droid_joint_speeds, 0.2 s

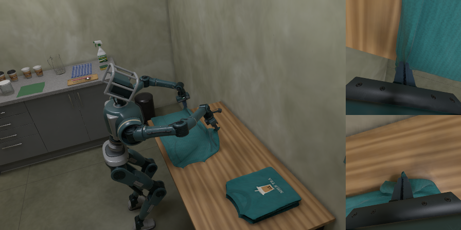R joints 100 31 -106 76 -98 65 -131, 642 -183 922, 42 -1 -91, -1 -100 1, 3. L joints 91 45 -100 79 -93 73 -56, 576 290 853, 17 0 -99, -99 0 -17, 3. Torso joints 328. Base. Camera -27 -1566 2095, 21 80 -56, 95 -31 -10

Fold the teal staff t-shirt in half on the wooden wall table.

[0.22, 0.33, 0.00, 0.75, -0.09, 0.18, 0.40, 1.00, 0.06, 0.33, -0.01, 0.61, -0.27, -0.19, 0.35, 0.95, 0.000, 0.000, 0.000, 0.00]
